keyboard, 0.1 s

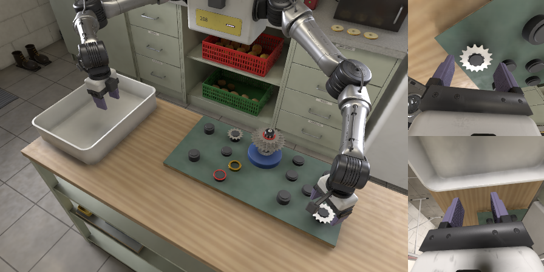R -330 622 769, 0 100 0, 45 0 89, 55. L 358 742 425, 0 100 0, -39 0 92, 80. Base. Camera 813, 0 72 69, 100 0 0

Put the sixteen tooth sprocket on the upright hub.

L> f3 s1
